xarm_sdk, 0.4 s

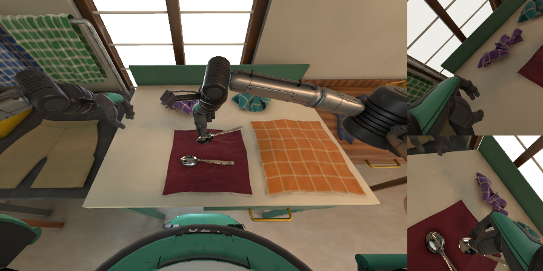R 403 3 931, -30 -10 -95, 89 32 -32, 0, tips 15 40 124, 24 51 126, 6 53 125, -10 43 56, -22 42 50. L 445 274 945, 0 0 -100, -98 18 0, 30, tips 15 -24 124, 24 -69 125, 7 -70 125, -10 -40 66, -21 -39 59. Base. Head 0 48. Camera 124 0 1302, 58 0 -81, 0 -100 0
right.set_servo_cartesian([402.8, 2.8, 931.5, -161.6, -0.5, 109.6])
right.set_gripper_position(0)
right.move_thumb(14.7, 40.0, 124.4)
right.move_index(23.9, 51.1, 125.7)
right.move_middle(6.2, 53.4, 124.9)
right.move_ring(-10.0, 42.8, 55.7)
right.move_little(-22.0, 41.8, 50.5)
left.set_servo_cartesian([444.9, 274.4, 944.8, -179.9, 0.0, -100.1])
left.set_gripper_position(264)
left.move_thumb(14.6, -24.4, 124.3)
left.move_index(23.8, -68.9, 124.9)
left.move_middle(6.6, -69.5, 125.3)
left.move_ring(-9.7, -40.4, 66.1)
left.move_little(-21.5, -39.5, 59.2)
base.move(0.0, 0.0, 0.0)
head.move(0.1, 48.1)

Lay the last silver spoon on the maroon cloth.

right.set_servo_cartesian([387.9, 16.2, 928.6, -160.3, 0.0, 100.6])
right.move_thumb(15.8, 49.7, 121.1)
right.move_index(22.5, 46.5, 124.0)
right.move_middle(6.3, 49.1, 122.9)
right.move_ring(-10.3, 42.2, 55.9)
right.move_little(-21.5, 41.4, 50.7)
left.set_gripper_position(266)
left.move_thumb(14.7, -23.8, 124.3)
left.move_index(23.8, -69.0, 124.9)
left.move_middle(6.5, -69.6, 125.3)
left.move_ring(-9.8, -39.8, 65.5)
left.move_little(-20.7, -39.6, 59.3)
base.move(0.2, -0.1, 0.0)
